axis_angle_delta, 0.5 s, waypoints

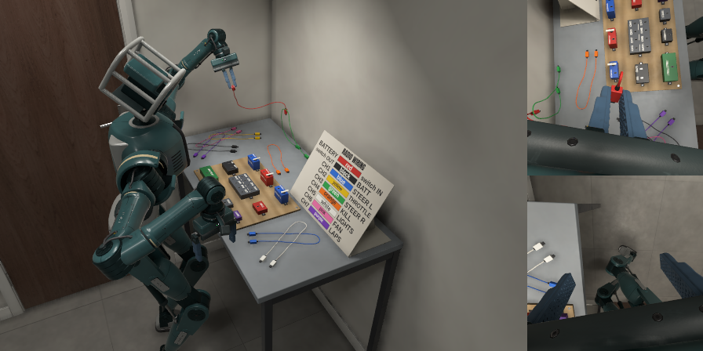R 259 -417 205, -1 1 -100, -81 -58 0, 110. L 339 383 371, 26 -44 -86, -96 -9 -25, 13. Base. Camera 321 -1362 1109, 7 82 -57, 100 -9 -1

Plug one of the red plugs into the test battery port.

right position: 0.0 0.0 0.0
left position: -0.9 -3.9 -2.3; rotation: 0.41 0.20 -0.89 37.3; gripper: 0.0
base: 0.0 0.0 0.0
